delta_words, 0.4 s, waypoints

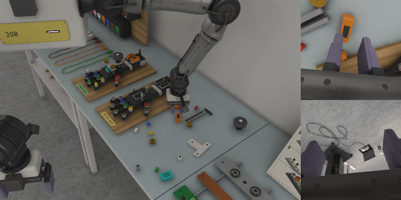R -295 622 386, 0 100 0, 99 0 12, 94. L 112 899 940, 0 100 0, -100 0 -3, 27. Base. Camera 958, 0 67 74, 100 1 0

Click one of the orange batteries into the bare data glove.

R right 0 L right 10 down 10 near 3 cw 2 B500500500
